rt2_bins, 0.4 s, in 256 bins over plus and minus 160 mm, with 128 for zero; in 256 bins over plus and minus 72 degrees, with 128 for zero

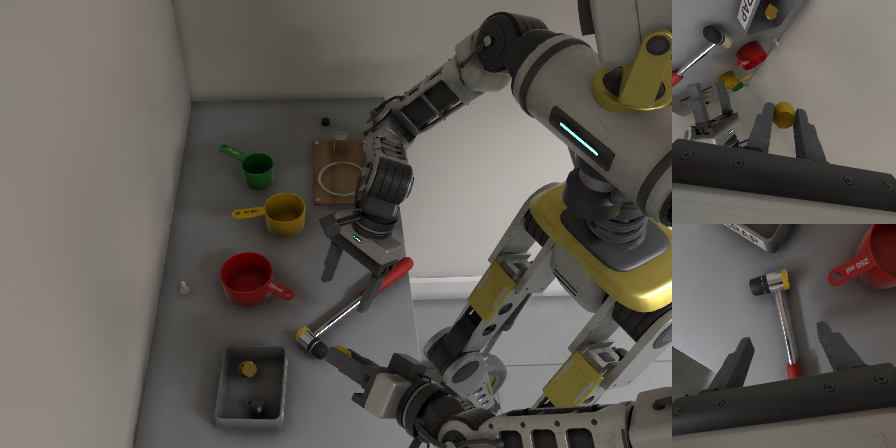R 398 -127 74, 41 11 -91, 26 -97 0, 75. L 500 46 187, 28 -92 -26, 72 2 70, 24. Base. Camera 749 478 991, -33 -59 -73, -88 48 0

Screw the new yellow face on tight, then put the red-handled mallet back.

0 132 129 118 128 128 128 103 128 128 128 128 128 128 255 128 128 128
